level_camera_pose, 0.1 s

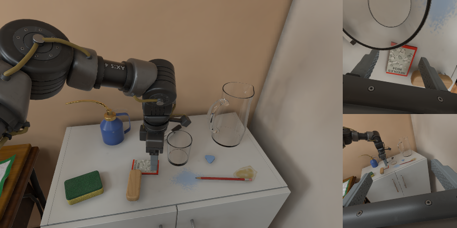R 110 240 -246, 12 7 99, 99 5 -12, 110. L -31 525 461, -3 100 0, -1 0 -100, 74. Camera 572, 2 61 79, 100 -4 0
R527560188512507599599505488110 L492631365497600500499500400074

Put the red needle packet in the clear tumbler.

L493632365
